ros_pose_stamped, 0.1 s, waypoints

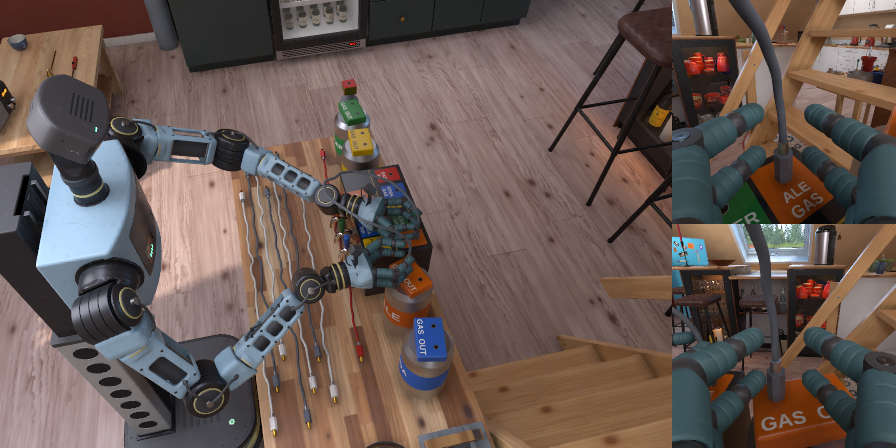R 662 -154 255, 99 10 1, 10 -99 0, 27, tips 18 -22 131, 19 22 131, -19 22 131, -19 -22 131. L 722 -38 218, 82 -57 0, -57 -82 0, 28, tips 18 22 131, 19 -22 131, -19 -22 131, -19 22 131. Base. Camera 399 -797 1206, 11 63 -77, 98 -21 -3
right_pose: {position: {x: 0.6618, y: -0.1537, z: 0.2553}, orientation: {x: -0.704, y: -0.035, z: -0.709, w: 0.036}}
right_gripper: {position: 0.0273}
right_thumb: {thumb_x: 0.0184, thumb_y: -0.0216, thumb_z: 0.1310}
right_index: {index_x: 0.0186, index_y: 0.0219, index_z: 0.1314}
right_middle: {middle_x: -0.0186, middle_y: 0.0219, middle_z: 0.1312}
right_ring: {ring_x: -0.0186, ring_y: -0.0221, ring_z: 0.1311}
left_pose: {position: {x: 0.7224, y: -0.0377, z: 0.2177}, orientation: {x: 0.675, y: -0.211, z: 0.675, w: 0.208}}
left_gripper: {position: 0.0278}
left_thumb: {thumb_x: 0.0185, thumb_y: 0.0220, thumb_z: 0.1309}
left_index: {index_x: 0.0186, index_y: -0.0221, index_z: 0.1310}
left_middle: {middle_x: -0.0186, middle_y: -0.0219, middle_z: 0.1308}
left_ring: {ring_x: -0.0186, ring_y: 0.0219, ring_z: 0.1308}
base: {forward: 0.0000, left: 0.0000, turn_left: 0.000}

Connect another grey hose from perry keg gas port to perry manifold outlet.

right_pose: {position: {x: 0.6108, y: -0.1531, z: 0.2653}, orientation: {x: -0.727, y: -0.089, z: -0.681, w: 0.013}}
right_gripper: {position: 0.0267}
right_thumb: {thumb_x: 0.0184, thumb_y: -0.0221, thumb_z: 0.1311}
right_middle: {middle_x: -0.0186, middle_y: 0.0228, middle_z: 0.1312}
left_pose: {position: {x: 0.6679, y: -0.0056, z: 0.2277}, orientation: {x: 0.674, y: -0.257, z: 0.642, w: 0.258}}
left_gripper: {position: 0.0283}
left_thumb: {thumb_x: 0.0185, thumb_y: 0.0224, thumb_z: 0.1310}
left_index: {index_x: 0.0186, index_y: -0.0221, index_z: 0.1309}
left_middle: {middle_x: -0.0186, middle_y: -0.0220, middle_z: 0.1308}
left_ring: {ring_x: -0.0186, ring_y: 0.0225, ring_z: 0.1309}
base: {forward: -0.0006, left: 0.0001, turn_left: 0.000}
